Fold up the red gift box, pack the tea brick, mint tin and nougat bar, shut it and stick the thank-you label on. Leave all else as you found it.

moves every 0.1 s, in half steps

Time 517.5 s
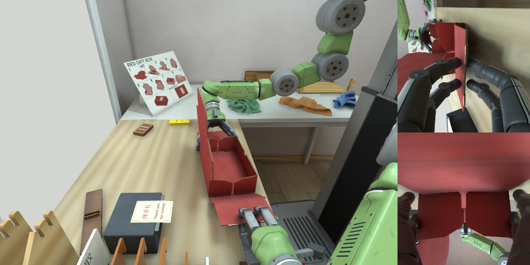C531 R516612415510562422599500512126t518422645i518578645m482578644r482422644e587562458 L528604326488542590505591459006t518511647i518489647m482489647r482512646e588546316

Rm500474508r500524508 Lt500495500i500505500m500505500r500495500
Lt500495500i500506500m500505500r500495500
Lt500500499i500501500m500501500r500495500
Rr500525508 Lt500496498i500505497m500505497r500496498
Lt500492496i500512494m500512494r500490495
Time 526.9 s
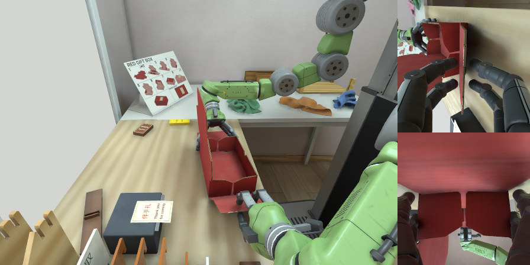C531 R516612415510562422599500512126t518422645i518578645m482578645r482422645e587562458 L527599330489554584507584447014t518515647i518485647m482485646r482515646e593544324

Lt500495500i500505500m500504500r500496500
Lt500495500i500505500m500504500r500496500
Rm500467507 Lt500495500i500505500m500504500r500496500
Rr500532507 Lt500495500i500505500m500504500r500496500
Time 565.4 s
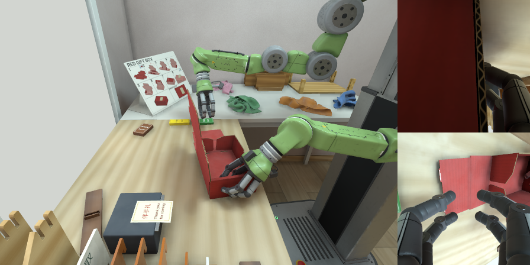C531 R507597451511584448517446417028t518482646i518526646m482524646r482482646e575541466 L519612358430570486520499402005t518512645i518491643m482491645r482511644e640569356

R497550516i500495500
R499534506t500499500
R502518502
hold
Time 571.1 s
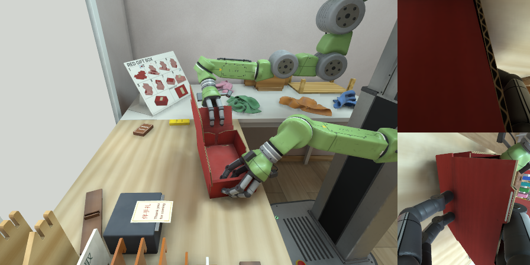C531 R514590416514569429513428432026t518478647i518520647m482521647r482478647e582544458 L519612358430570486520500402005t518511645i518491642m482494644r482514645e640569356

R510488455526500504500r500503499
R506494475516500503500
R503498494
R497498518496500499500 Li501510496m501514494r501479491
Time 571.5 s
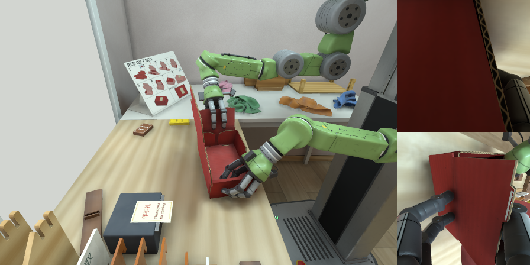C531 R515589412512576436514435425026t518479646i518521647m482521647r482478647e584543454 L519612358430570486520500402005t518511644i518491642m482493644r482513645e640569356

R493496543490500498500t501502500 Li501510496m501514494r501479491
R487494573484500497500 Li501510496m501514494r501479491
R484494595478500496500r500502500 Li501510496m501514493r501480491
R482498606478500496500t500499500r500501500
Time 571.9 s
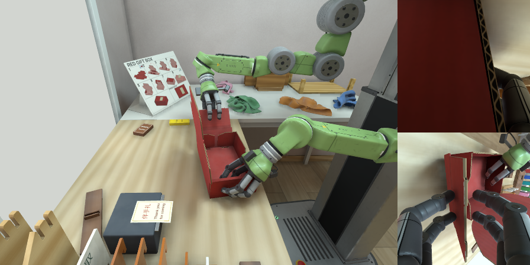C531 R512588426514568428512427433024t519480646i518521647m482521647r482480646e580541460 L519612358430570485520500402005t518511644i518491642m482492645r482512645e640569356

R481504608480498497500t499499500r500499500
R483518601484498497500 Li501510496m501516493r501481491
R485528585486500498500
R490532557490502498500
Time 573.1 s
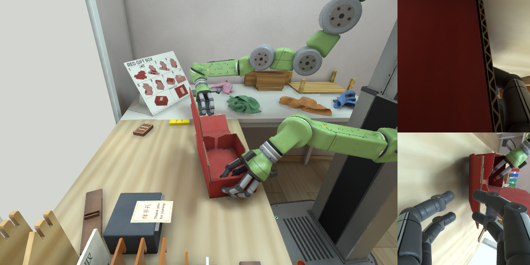C531 R508597452516555418510416446025t518479646i518521647m482521647r482479646e567540476 L519612358430570485520499402005t518512644i518491642m482492645r482512644e640569356

R513538484492502499500 L504510499496500497500
R516540468488502498500 L504510499494502499500i501509496m501516492r501482491
R518530444482502497500 L504512499494502499500
R516516428480502497500 L504512499494500497500
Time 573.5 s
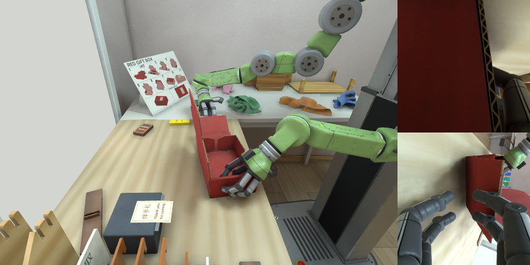C531 R511604443516545412508411455025t518479646i518521647m482521647r482479646e568547475 L519612358430570482520495402005t518512644i518491642m482492645r482512644e639569356

R516500418482500497500 L504514499496500497500
R514490417486500498500 L504514499496500497500
R514478419492502499500 L504514499
R516472421498500500500 Li501509496m501516493r501481491
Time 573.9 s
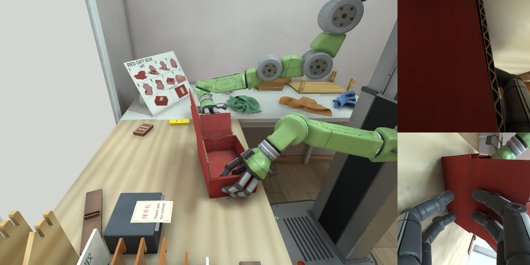C531 R513602428516538409506407463025t518479646i518521647m482520647r482479646e573550467 L519612358431570480520493402005t518512644i518491642m482492645r482512644e638569356

R514472431510500502500m500501500 Li501509496m501515493r501481491
R510478443524500504500
R507484459537500506500i500501500
R503492472547500510500
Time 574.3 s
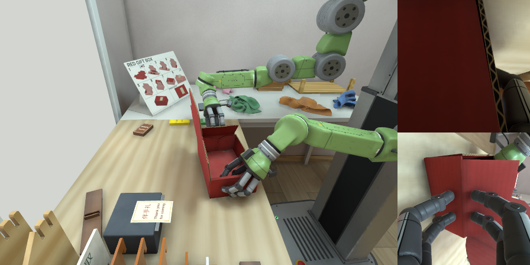C531 R515597416514553416509415448022t518479646i518518645m482517645r482479646e581549460 L519612358431570480520493402005t518512644i518491642m482492645r482512644e638570356

R502498478551502513500i500504501m500505501
R499502482552506515500i500505501m500506501 Li501508497m501515494r501480491
R499504484552508519500i500506502m500505501 Li501508497m501515494r501480491
R496506485549510523500m500501501 Li501509497m501515494r501480491
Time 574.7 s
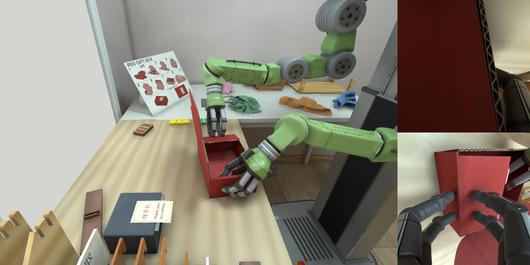C531 R515598414504581441514441420024t518479646i518519645m482523646r482479646e589548453 L519612358431570480520493402005t518512644i518491642m482492645r482512644e638570356

R496508487546512528500m500499500 Li501509497m501515493r501481491
R493508491541512535500i500503502m500498500 Li501509496m501515493r501481491
R493510493533512542500
R495512493529512546500 Li501509496m501515493r501481491
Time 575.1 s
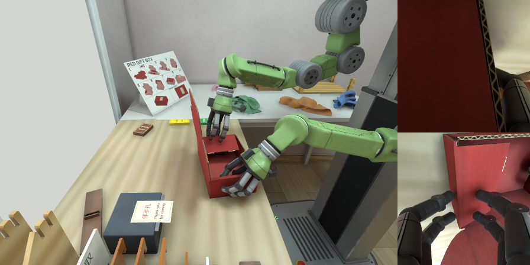C531 R513599412474592470518474405029t518479646i518525648m482521647r482479646e601552450 L519612358431570480520493402005t518512644i518491642m482492645r482512644e638570356

R495516495524512551500i500499500 Li501509497m501515494r501480491
R495518495519510554500i500497500 Li501509497m501515494r501480491
R496528497515508553500i500496499 Li501509497m501515494r501480491
R496534499514506551500i500495499 Li501509496m501515493r501481491
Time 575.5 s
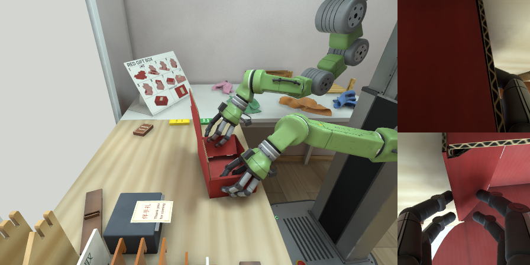C531 R511602411439578484517493402030t518479646i518525648m482521647r482479646e616560452 L519612358431570480520493402005t518512644i518491643m482492645r482512644e638570356

R498540502509502542500i500494499 Li501509496m501515493r501481491
R498540502507500532500i500494499 Li501509496m501515493r501480491
R500532502505500519500i500494499 Li501509496m501515493r501480491
R502522502i500494499 Li501509496m501515493r501480490
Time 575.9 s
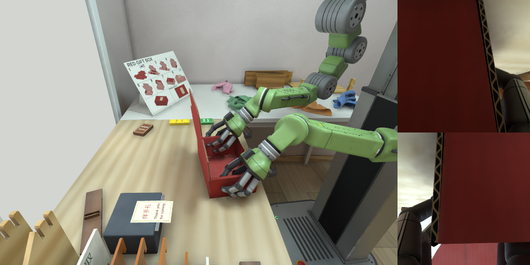C531 R510607410425565486517500402026t518479646i518522647m482521647r482479646e624566456 L519612358431570480520493402005t518512644i518491642m482492645r482512644e638570356

Li501509496m501515493r501480490
R500508502 Li501509496m501515493r501480490
Li501509496m501515493r501480490
R500504502500500500500i500496499 Li501509496m501515493r501480490
Li501509496m501515493r501480490
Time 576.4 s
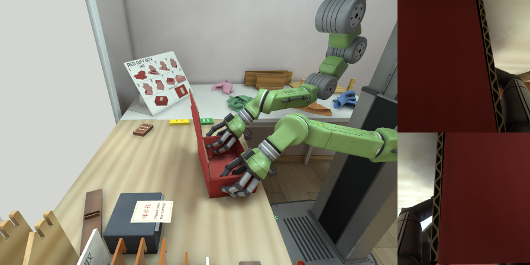C531 R510608410425564486517499402025t518479646i518521647m482521647r482479646e624566456 L519612358431570480520493402005t518512644i518491642m482492645r482512644e638570356

Li501509496m501515493r501480490
Rt500502500i500497499m500497500r500502500 Li501509496m501515493r501480490
Rt500505500i500499500m500495500r500504500 Li501509496m501515493r501480490
Rm500495500 Li501509496m501515493r501480490
R500504502503502496500t500499500i500499500m500495500r500504500 Li501509496m501515493r501480490
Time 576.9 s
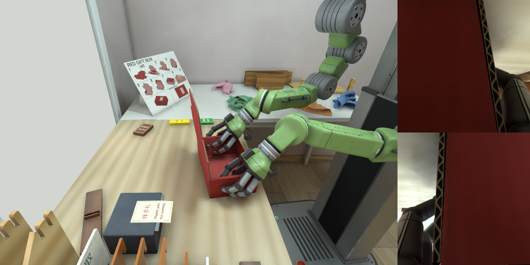C531 R510608411425565487517500401024t518482647i518522647m482517647r482482646e624566456 L519612358431570480520493402005t518512644i518491642m482492645r482512644e638570356

R502506502501502494500t500499500m500495500r500499500 Li501509496m501515493r501480490
R502506502501500494500m500495500 Li501509496m501515493r501480490
R501504504i500498499m500495500 Li501509496m501515493r501480490
R501504504503500496500t500504499i500493498m500495498r500506499 Lt500492497i501509496m501515493r501480490
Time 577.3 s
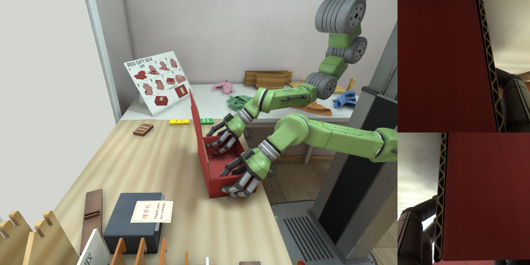C531 R511609411427567487517500401026t518481647i518524647m482514647r482481646e624566456 L519612358431570480520493402005t518512644i518491642m482492645r482512644e638570356

R501504506t500511496i500483494m500486493r500516494 Li501509496m501515493r501480490
Rt500516493i500474490m500477488r500523490 Li501509496m501515493r501480490
R501504506500500498500t500515493i500473488m500476487r500523489 Li501509496m501515493r501480490
Rt500514494i500474489m500477488r500522490 Li501509496m501515493r501480490
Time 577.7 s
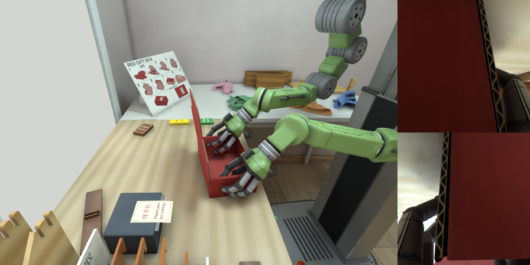C531 R511609411428568487517499401020t518485645i518521646m482512646r482485645e623566456 L519612358431570481520493402005t518511645i518491642m482492645r482512644e638570356

Li501509496m501515493r501480490
Li501509496m501515493r501480490
Li501509496m501515493r501480490
Li501509496m501515493r501480490
Li501509497m501515494r501480491
Li501509497m501515494r501480491
Li501509497m501515494r501480490
Li501510496m501516493r501480490
Li501510496m501516493r501480490
Rt500516493i500470487m500473486r500526488 Li501510496m501516493r501480490
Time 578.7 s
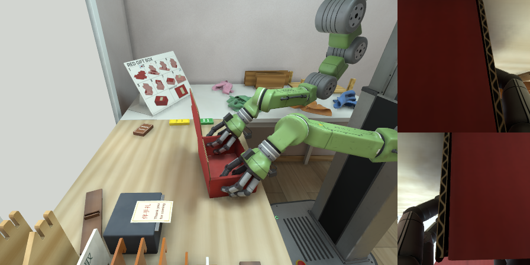C531 R511609411428568487517499401019t518485645i518521646m482512646r482485645e624566456 L519612358431570481520493402005t518511645i518491642m482491645r482511644e638570356

Rt500523488i500461479m500464478r500535480 Li501510496m501516493r501480490
R499502504500500498500t500524487i500460478m500463477r500536479 Li501510496m501516493r501480490
R500502502496500497500i500465480r500535478 Li501509496m501516493r501480490
R500498500494500499500t500520489i500474484m500468479r500532480 Li501509496m501515493r501480490
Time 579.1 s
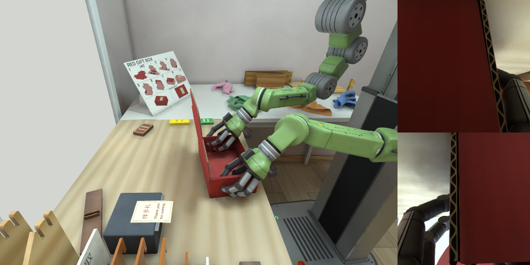C531 R510609412428568487516498401003t518489644i518508642m482508644r482489644e624566456 L519612358431570481520493402005t518511645i518491642m482491645r482511644e638570356

R500498500494500499500t500518491i500478487m500471483r500528484 Li501509496m501515493r501480490
R500498500494500499500t500520489i500474484m500468479r500531481 Li501509497m501515494r501480490
Li501509497m501515494r501480490
Rm500467479 Li501509497m501515494r501480490
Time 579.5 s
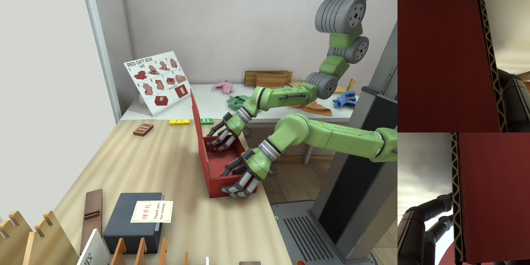C531 R511609412428568484517495402003t518489644i518508642m482509644r482490644e624566456 L519612358431570481520493402005t518511645i518491642m482491645r482511644e638570356

R500498498502500500500 Li501509497m501515494r501480490
R500500498504500501500 Li501509496m501515493r501480490
R500500498504500499500 Li501509496m501515493r501480490
R500500498504500499500 Li501509496m501515493r501480489
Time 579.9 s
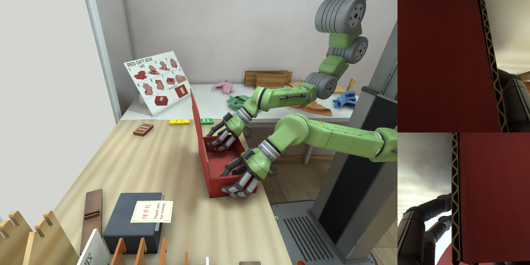C531 R511609412428568486517498401003t518489644i518508643m482508644r482489644e624566456 L519612358431570481520493402004t518511645i518491642m482492645r482511644e638570356

R500502498504500501500i500473483m500468480 Li501509497m501515494r501480490
Li501509497m501515494r501480490
Li501509497m501515494r501480490
Li501509496m501515493r501480490
Li501509496m501515493r501480490
Li501509496m501515493r501480490
Rt500518490i500475483m500472483r500529483 Lt500494498i501507498m501512496r501485493
Rt500515493i500479487m500476487r500525487 L502512498500500500500t500498499i500502499m500504499r500495498
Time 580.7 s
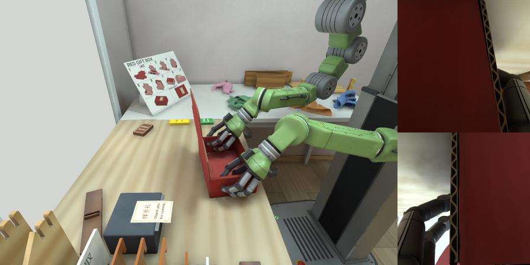C531 R511609412428568487517499401003t518489644i518508642m482508644r482489644e624566456 L519612358431570481520493402005t518512645i518491642m482491645r482511644e638570356

R500502500t500512494i500481489m500479489r500522489 L502510498500502500500t500501500i500499500m500499500r500501500
R502502500t500511495i500483490m500481491r500520490 L502508498502502500500t500501500i500499500m500499500r500501500
R502504500502502498500t500510496i500485491m500483492r500518491 L501504496502502502500t500502500i500498500m500498500r500501500
R504504501t500509496i500486492m500484493r500517492 L501500496501502504500t500502500i500498500m500498500r500501500
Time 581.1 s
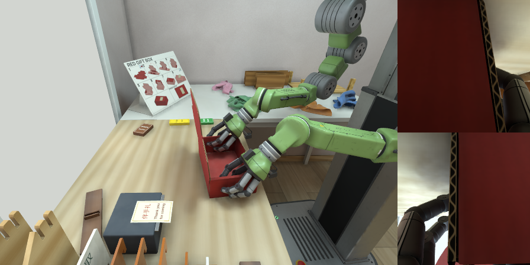C531 R511609412428568488516500401004t518489644i518509643m482508644r482489644e624566456 L519612358430569482519494402009t518514645i518489643m482489645r482514645e639570356

R504504503t500508496m500485493 L500496498503502505500t500506500i500493501m500492500r500506500
R504504503t500508497i500486493r500516493 L502494498503504507500t500512501i500485503m500484501r500513501
Rt500507497r500515493 L500492498503504507500t500517501i500480503m500480501r500518502
R504506503i500487493m500485494 L500492498503504505500t500519501i500478503m500479501r500520502
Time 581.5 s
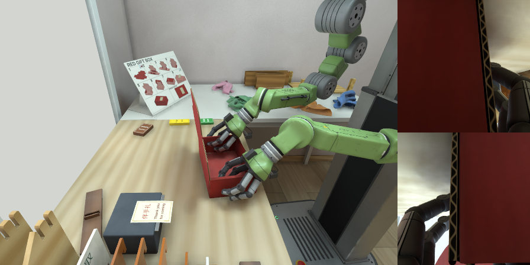C531 R511609412428568488516500401004t518489644i518509643m482508645r482489644e624566456 L519611358427567484518496402034t518526646i518476645m482476646r482525646e641570355

L500492498503502505500t500519501i500478501m500480500r500521501
Rm500486494r500515494 L500488500501502504500t500516500i500482500m500483500r500517500
Rt500507497 L502482500502502502500i500490500
Rr500514494 L506468501503502496500i500495500m500494500
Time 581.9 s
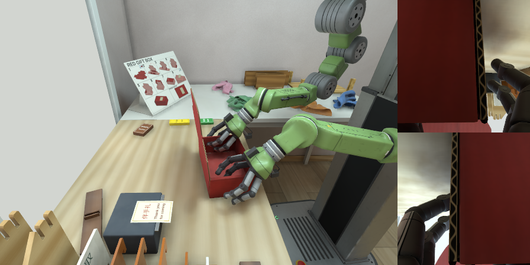C531 R511609412428568488516500401004t518489644i518509643m482508645r482488645e624566456 L519607358426566487516499401078t518547646i518453647m482454647r482547647e642569355

L508452501504502489500
L510438504505502481500
L511432506509502473500
L508438512514504466500
